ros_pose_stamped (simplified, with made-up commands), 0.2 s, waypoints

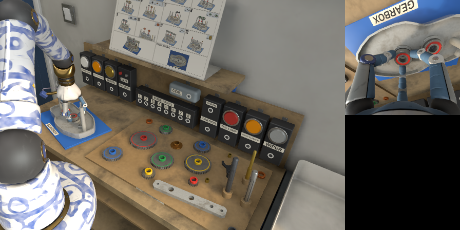R 453 355 48, 1 0 -100, 89 45 0, 36, tips 0 -25 146, 23 14 146, -23 13 146. Base. Camera -122 -467 685, 72 43 -55, 54 -84 7
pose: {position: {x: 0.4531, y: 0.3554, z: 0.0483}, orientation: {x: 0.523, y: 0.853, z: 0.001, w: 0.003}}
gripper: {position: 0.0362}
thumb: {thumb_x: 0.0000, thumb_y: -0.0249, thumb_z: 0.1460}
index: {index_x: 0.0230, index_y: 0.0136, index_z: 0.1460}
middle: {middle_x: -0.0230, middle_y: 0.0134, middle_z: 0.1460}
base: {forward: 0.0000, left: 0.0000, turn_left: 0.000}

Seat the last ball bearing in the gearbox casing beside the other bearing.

pose: {position: {x: 0.4532, y: 0.3557, z: 0.0426}, orientation: {x: 0.518, y: 0.856, z: 0.002, w: 0.000}}
gripper: {position: 0.0216}
thumb: {thumb_x: 0.0000, thumb_y: -0.0151, thumb_z: 0.1425}
index: {index_x: 0.0099, index_y: 0.0059, index_z: 0.1403}
middle: {middle_x: -0.0099, middle_y: 0.0057, middle_z: 0.1403}
base: {forward: 0.0001, left: -0.0003, turn_left: -0.001}
